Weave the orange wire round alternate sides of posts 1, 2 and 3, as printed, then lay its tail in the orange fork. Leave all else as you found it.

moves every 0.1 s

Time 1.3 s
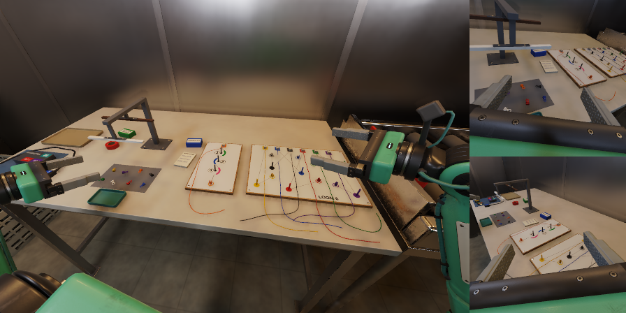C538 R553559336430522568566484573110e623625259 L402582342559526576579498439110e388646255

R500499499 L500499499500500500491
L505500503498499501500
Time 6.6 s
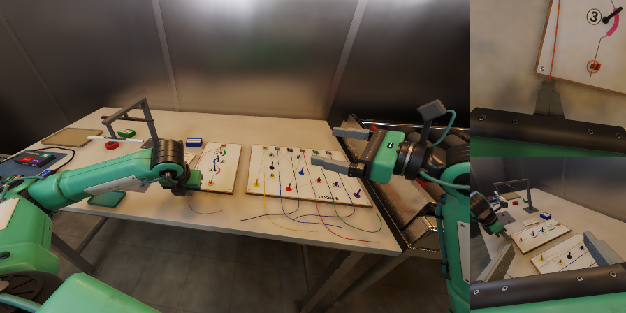C538 R553559336430522568566484573110e622625259 L464619349503594534600500491000e374590318

L501481495498508500500
L500473494497511500500
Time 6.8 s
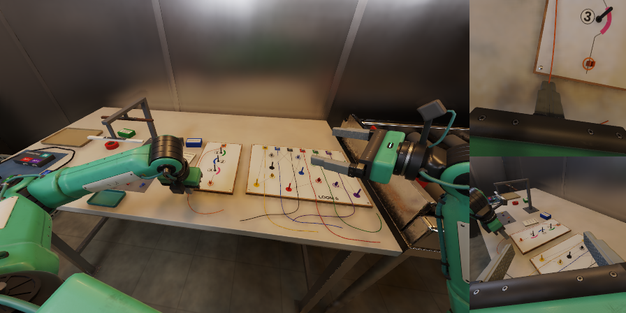C538 R553559336430522568566484573110e622625259 L464616349504594533599500487000e373588318

L500471494497512501500
L501473495497511501500
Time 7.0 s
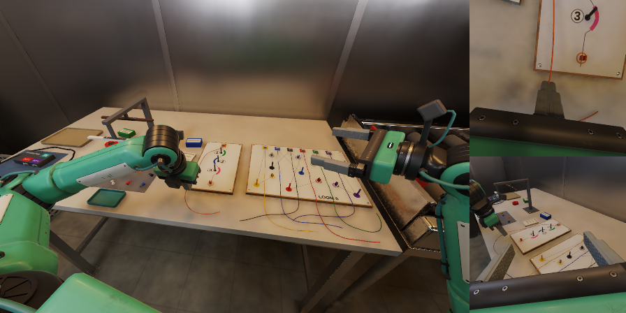C538 R553559336430522568566484573110e623625259 L464610348506595530598500479000e373586319

L502480497497508501500
hold
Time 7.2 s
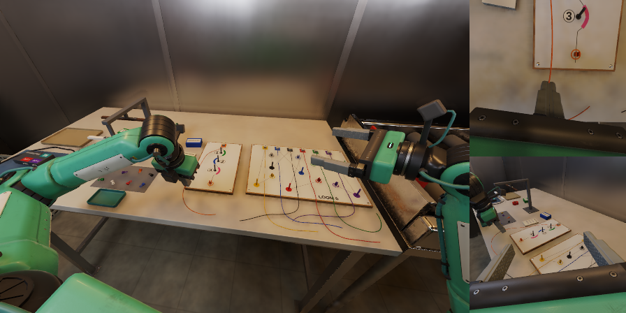C538 R553559336430522568566484573110e622625259 L465604347508596527595501470000e374584320

hold
L500499499
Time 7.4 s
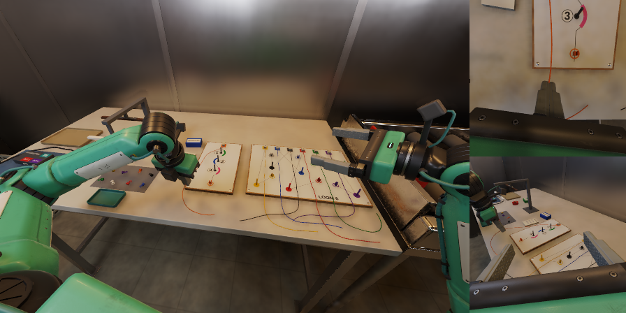C538 R553559336430522568566484573110e622625259 L465604347508596526595501470000e374584321

hold
L501493498e500494502
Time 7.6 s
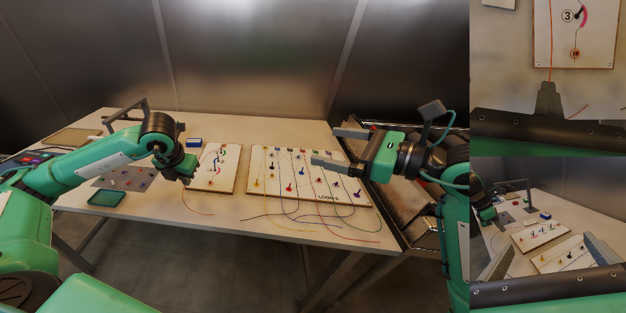C538 R553559336430522568566484573110e622625259 L465604347508596526595501470000e374584321

L504480497500500499500e503483507
L506466498500499499500e505473512
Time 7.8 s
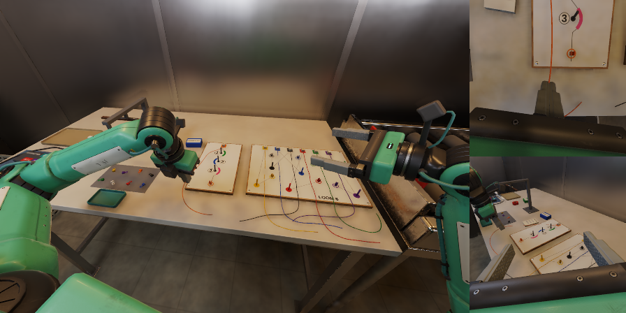C538 R553559336430522568566484573110e623625259 L465601346508596526595500470000e375581322

L509455503e510465517
L511450508500499500500e513459518
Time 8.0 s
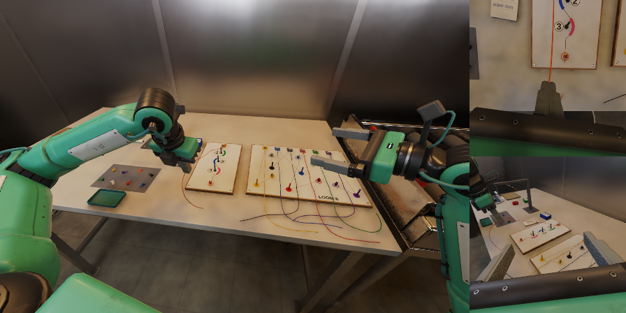C538 R553559336430522568566484573110e622625259 L468589348508596527596500471000e377574325

Re500501500 L512450513e514458516
Re500500500 L513452518500499499500e516458514
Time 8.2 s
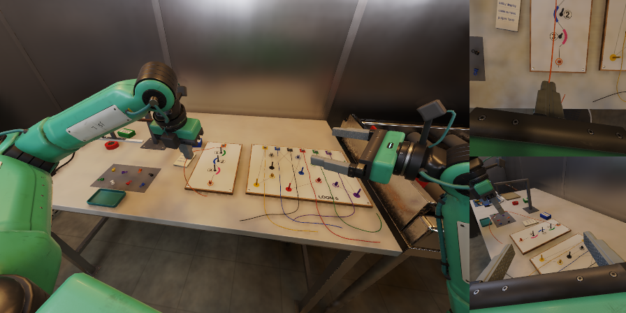C538 R553559336430522568566484573110e622625259 L470578351508596526596500471000e380564328

L518455521500498499500e519458513
L525462520500497500500e525457514
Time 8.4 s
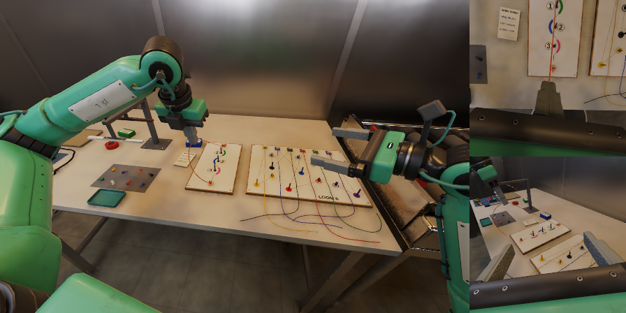C538 R553559336430522568566484573110e623625259 L474569356508596526596500473000e384555331

L534470516500496500500e531456514
L540479510501495500500e533457512
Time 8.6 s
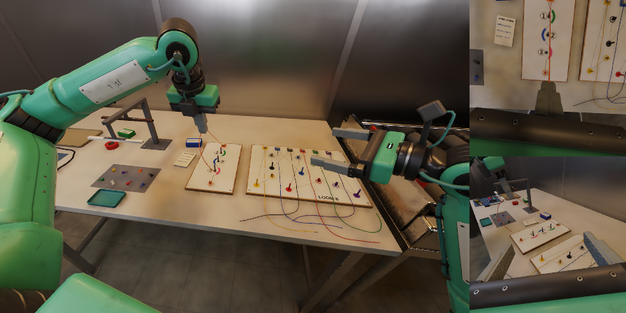C539 R553559336430522568566484573110e622625259 L482564360506596526597500477000e390545334

L540490502501494500500e534469512
L536503493501494500500e531484512
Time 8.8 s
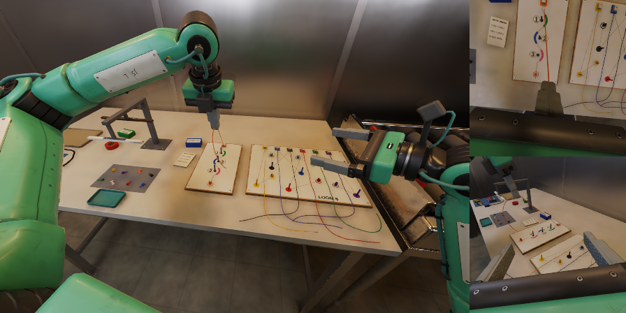C538 R553559336430522568566484573110e622625259 L490563360505596527598500481000e397538336

L532516483501495499500
L527527476500496499500
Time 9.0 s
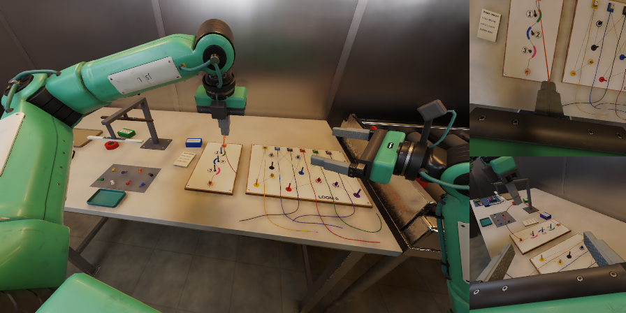C539 R553559336430522568566484573110e622625259 L497567356504596528599500485000e403536339

L521536473500496500500
L515540472500497500500
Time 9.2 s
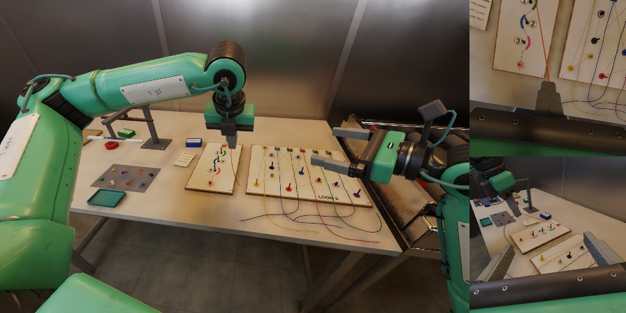C538 R553559336430522568566484573110e622625259 L501575350503596528599500488000e407538341

L510544474
L502543477
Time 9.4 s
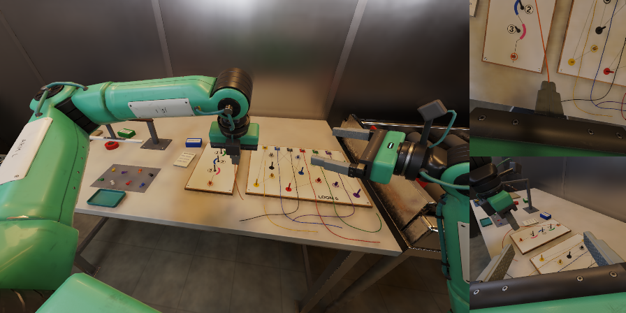C538 R553559336430522568566484573110e622625259 L502585345503596528599500488000e409542343

L491538480
L481529484500502500500
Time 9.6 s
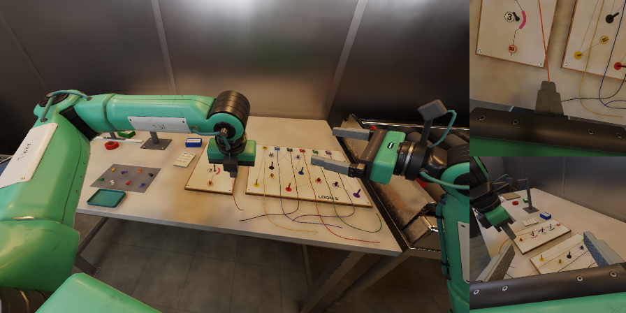C538 R553559336430522568566484573110e622625259 L500593341503596528599500488000e407546343

L475517490500504500500e473509490
L471504495500504500500
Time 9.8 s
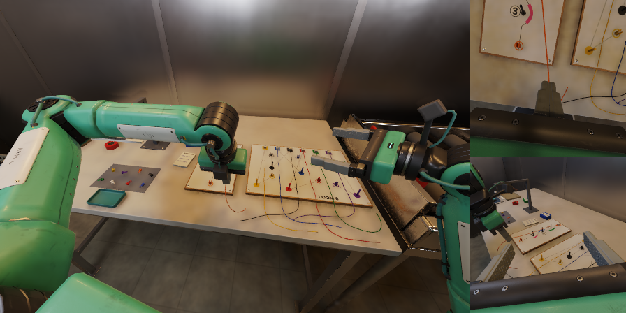C539 R553559336430522568566484573110e622625259 L494596340504596528599500484000e402548341

L469488501500504500500
L468477506500505500500
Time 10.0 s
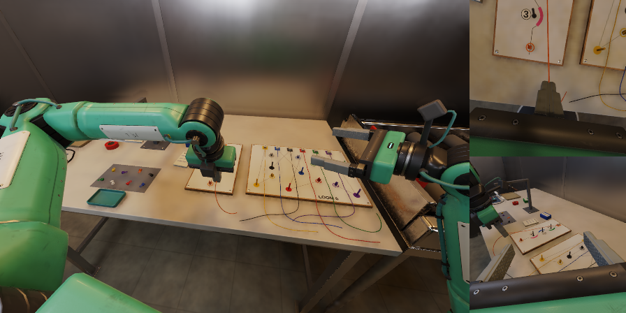C538 R553559336430522568566484573110e622625259 L487593341505596528598500481000e394548337

L466473510500506500500
L464478511500506500500
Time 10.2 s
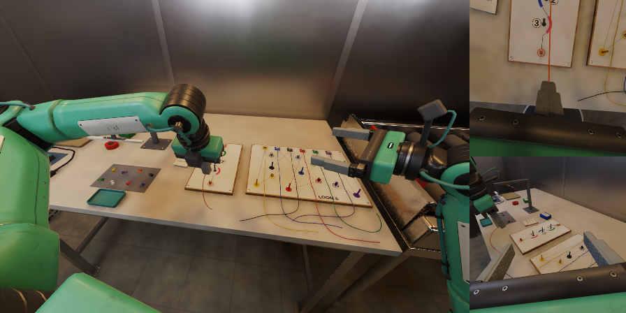C538 R553559336430522568566484573110e622625259 L482588343507596527598500478000e386548332

L461491509500506500500
L460506505500505500500
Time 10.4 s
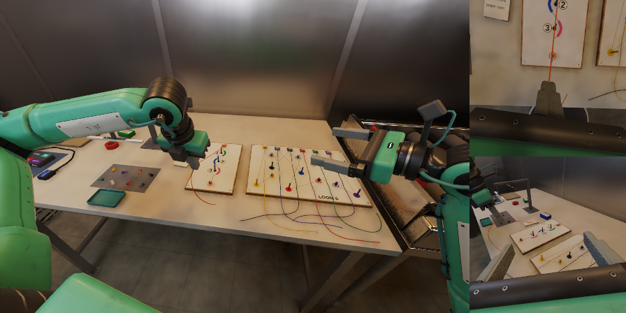C538 R553559336430522568566484573110e622625259 L471587345508596527596499472000e378550326

L461521502500505501500
L467533499500505501500
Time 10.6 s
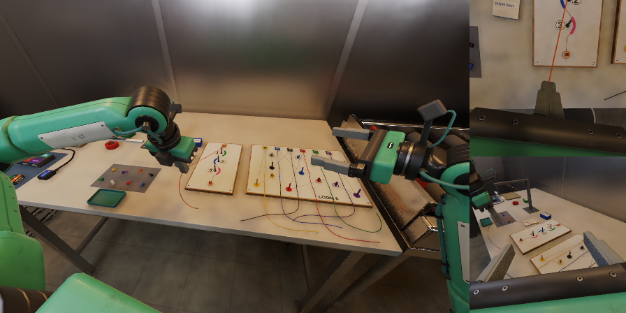C538 R553559336430522568566484573110e623625259 L465590346509596527595499470000e370554318

L477541496
L490543493500501500500
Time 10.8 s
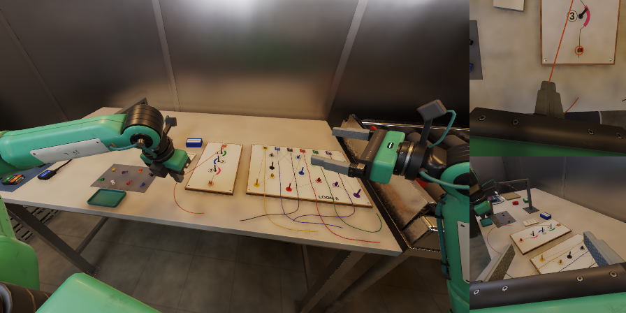C538 R553559336430522568566484573110e623625259 L460599345509596526595500467000e364558312

L504540490500500500500
L515531488500498500500
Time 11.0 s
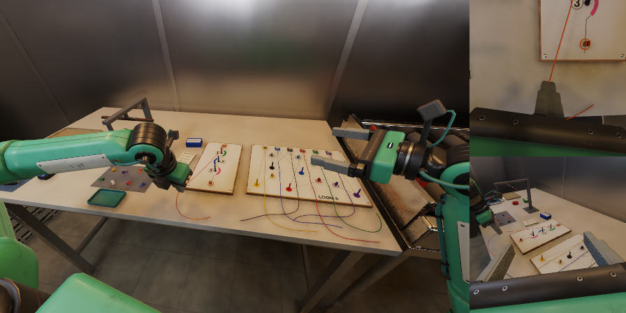C538 R553559336430522568566484573110e623625259 L461610343510596526595499467000e364561311

L524519487500496500500
L528505488500495500500
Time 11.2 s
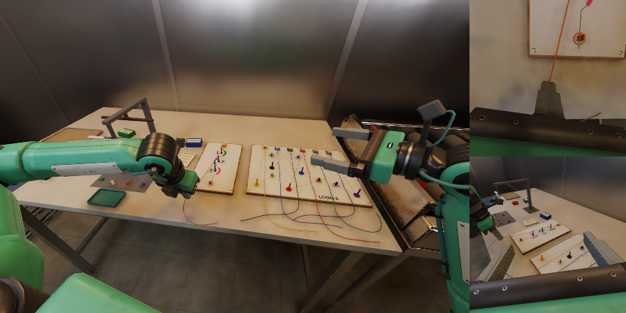C538 R553559336430522568566484573110e623625259 L466614340509596526596499471000e367562316

L527489491500496501500e528493530
L524476495501497500500e527486525
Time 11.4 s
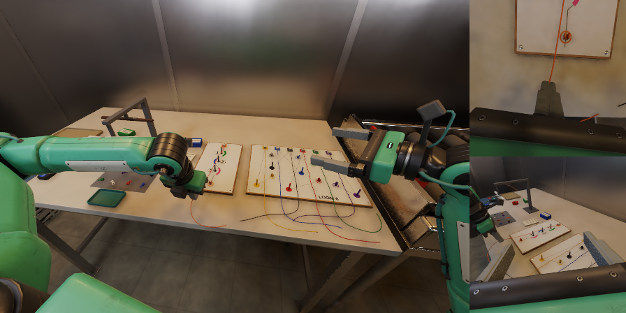C538 R553559336430522568566484573110e622625259 L470612339508596526596500473000e373561323

L522465498500497500500
L523464500500497500500
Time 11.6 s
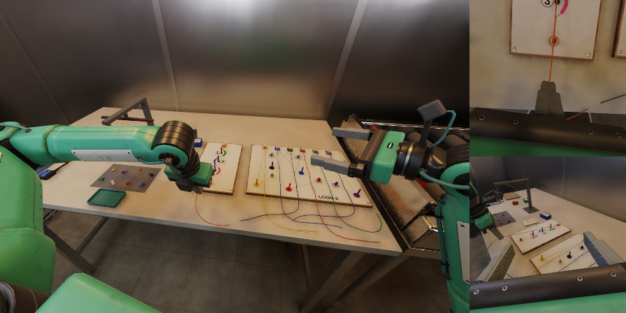C538 R553559336430522568566484573110e623625259 L476603339507596527597500476000e378557327

L527472500500496500500
L529487499500496500500
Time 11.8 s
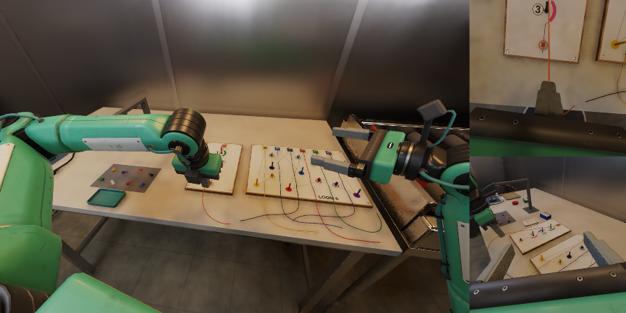C538 R553559336430522568566484573110e622625259 L482598339506596527598500479000e385554332

L529502497500496500500
L525515496500496500500
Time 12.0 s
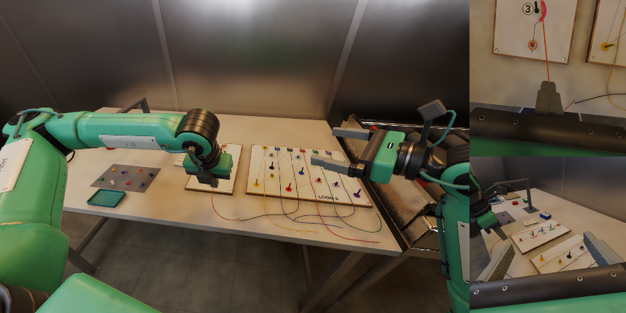C539 R553559336430522568566484573110e622625259 L487599339505596528598500481000e392553337

L517527494
L505531494e506512504
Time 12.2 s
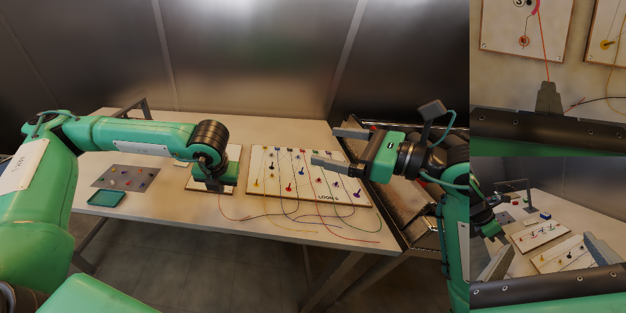C538 R553559336430522568566484573110e622625259 L491606338504596528599500483000e397556340

L492528494
L481520495500502499500
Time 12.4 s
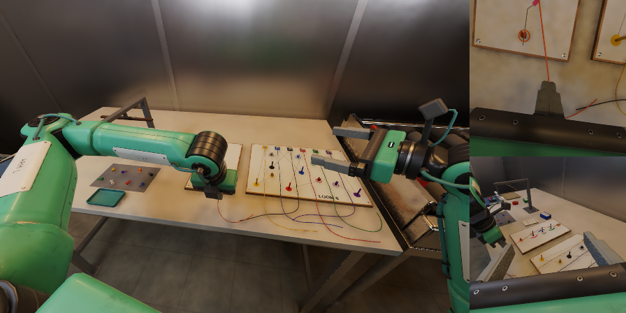C539 R553558336430522568566484573110e622625259 L489611337505596528598500483000e396557339

L472509497500504499500
L469499499500505500500
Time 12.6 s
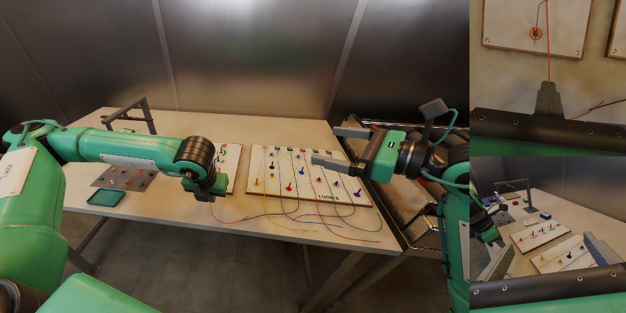C538 R553558336430522568566484573110e623625260 L482612337506596527598499479000e389560335

L473492501500505500500
L482490502
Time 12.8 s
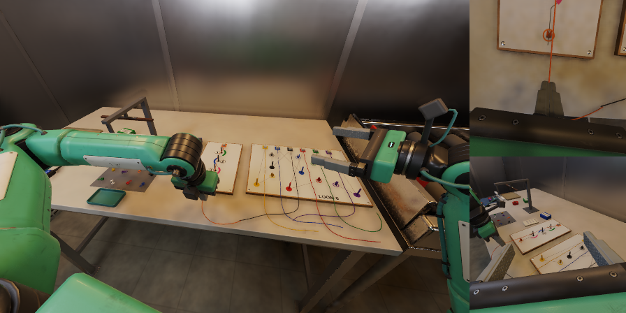C538 R553558336430522568566484573110e623625260 L477610338507596527597499476000e382560330

L492494501
hold
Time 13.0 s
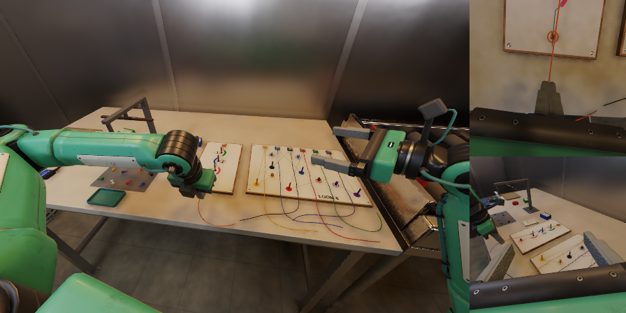C538 R553558336430522568566484573110e623625260 L476609338507596527597499476000e379559328

L500499499500500501500
hold
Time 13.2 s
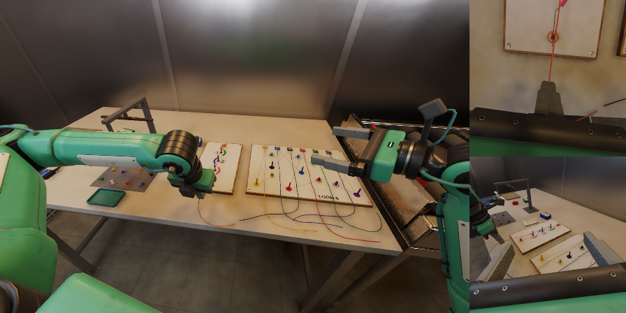C538 R553558336430522568566484573110e622625260 L476610338507596527597500476000e379559328

hold
L500504498
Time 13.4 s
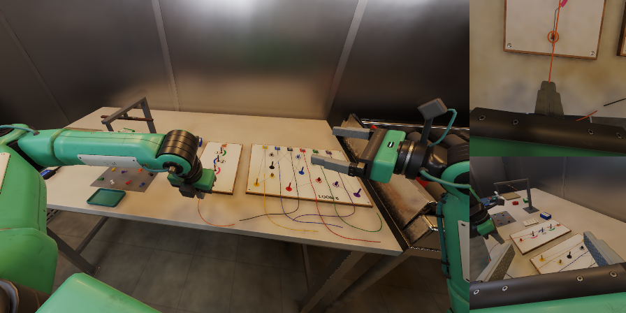C538 R553558336430522568566484573110e623625260 L476609338507596527597500476000e379559328

L499508498
L498510498500501500500
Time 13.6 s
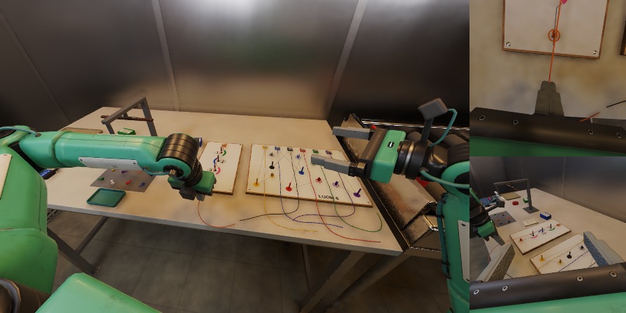C538 R553558336430522568566484573110e622625260 L476612338507596527597500476000e379560328

L499509497
L500509498
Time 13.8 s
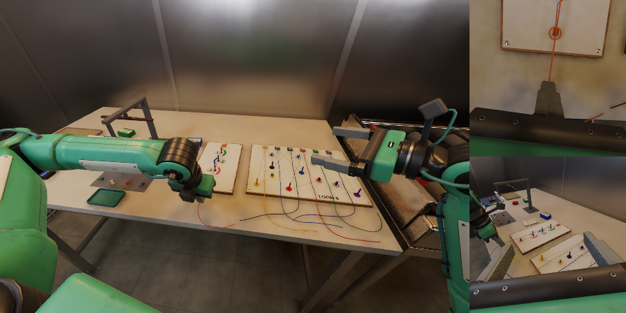C538 R553558336430522568566484573110e623625260 L476614337507596527597500475000e379561328

L500509498
L500509498
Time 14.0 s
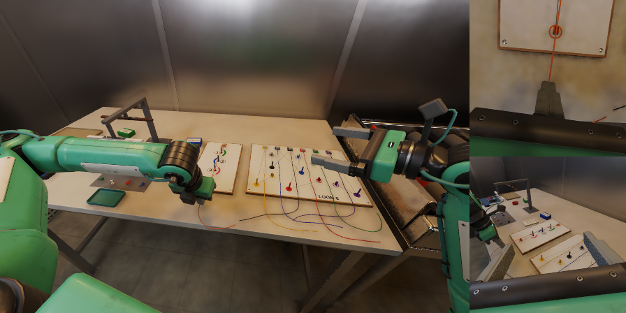C538 R553558336430522568566484573110e623625260 L475616337507596527597500475000e379562328

L500508497e501500501
L500505498
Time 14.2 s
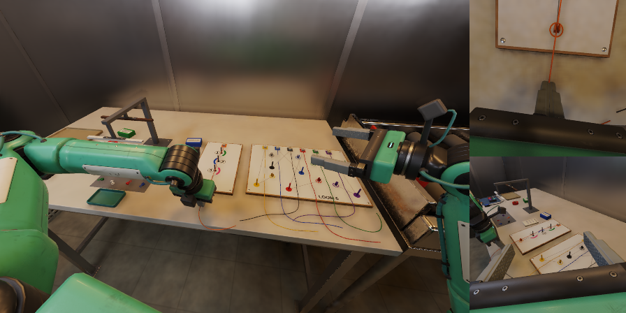C539 R553559336430522568566484573110e623625259 L475618337507596527597500475000e379563328

L500501498
hold
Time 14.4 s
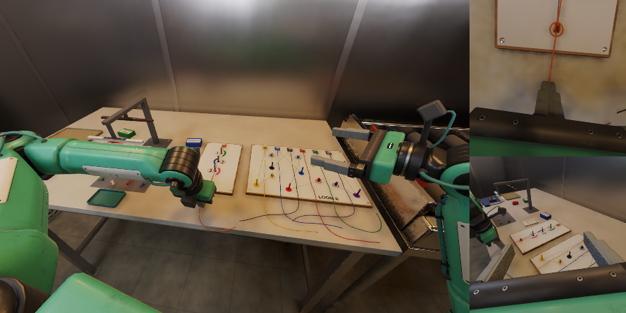C538 R553559336430522568566484573110e622625259 L475619337507596527597500475000e379563328

hold
L500499499
L500499500500500500520
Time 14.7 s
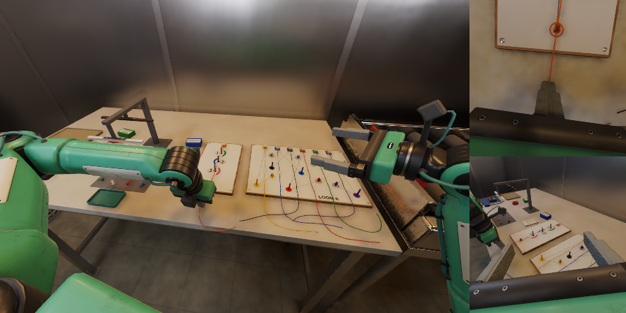C538 R553559336430522568566484573110e622625259 L475619337507596527597500475001e379563328

L500499500
hold
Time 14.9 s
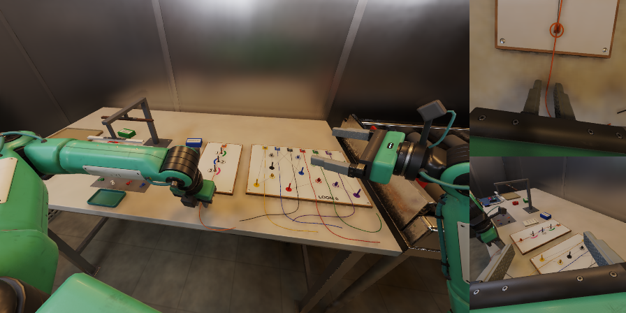C538 R553559336430522568566484573110e622625259 L475619338507596527597500475020e379563328

hold
L500497499500500500518
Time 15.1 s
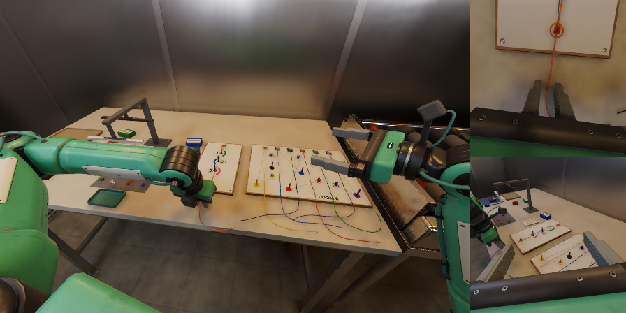C538 R553559336430522568566484573110e622625259 L475619338507596527597500475030e379563328

L499489498
L497478497500500500517
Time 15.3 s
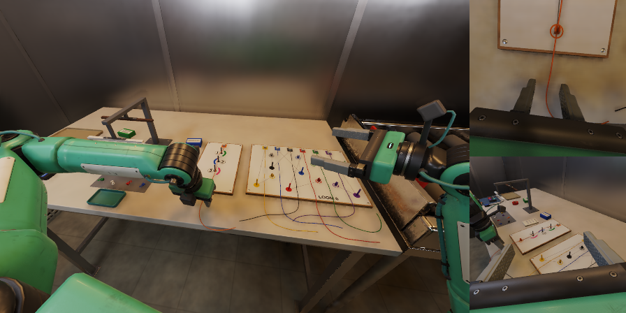C538 R553559336430522568566484573110e622625259 L475616337507596527597500475048e378562327

L491465496
L483456495500500500517
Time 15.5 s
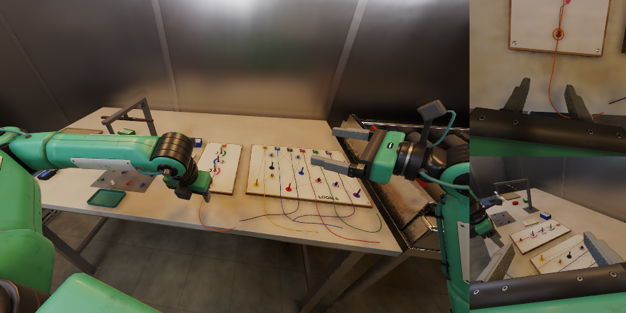C538 R553559336430522568566484573110e622625259 L473608337507596527597500475065e377560326

L475455495
L471458496499500500517
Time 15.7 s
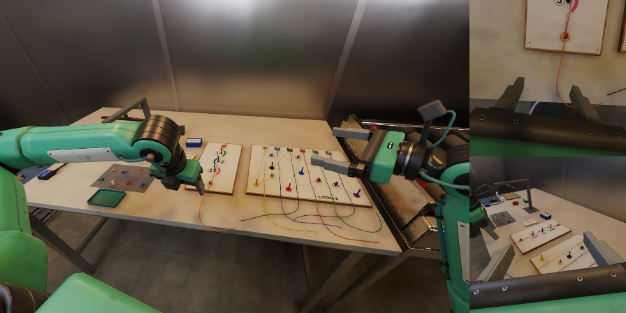C538 R553559336430522568566484573110e622625259 L467598336507596527597500475083e372557321

L475464497
L483472497
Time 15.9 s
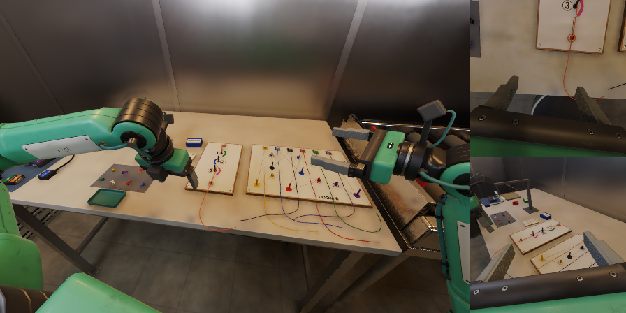C538 R553559336430522568566484573110e623625259 L462591336508596526597499475090e367555316

L492485498
L497495499500500501500
